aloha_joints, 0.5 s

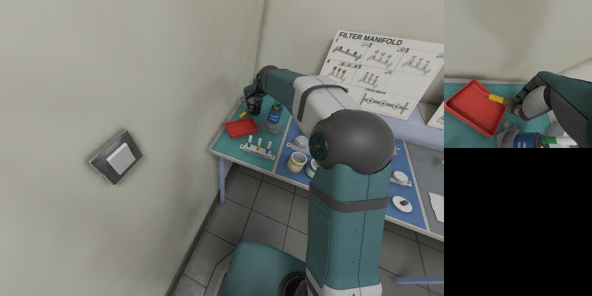R joints -32 30 79 30 -12, 628 358 136, 11 -8 -99, 75 66 3, 0, tips 15 36 124, 16 57 125, 6 45 63. Torso joints 472. Base. Camera 9 206 616, 57 27 -78, 43 -90 0
[-0.551, 0.532, 1.387, 0.531, -0.210, 0.00, 0.015, 0.036, 0.124, 0.016, 0.057, 0.125, 0.006, 0.045, 0.063, 0.472, 0.000, 0.000, 0.000]

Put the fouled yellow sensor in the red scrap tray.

[-0.564, 0.601, 1.408, 0.482, -0.118, 0.01, 0.020, 0.068, 0.109, 0.022, 0.027, 0.109, 0.006, 0.045, 0.063, 0.472, 0.000, 0.000, 0.000]
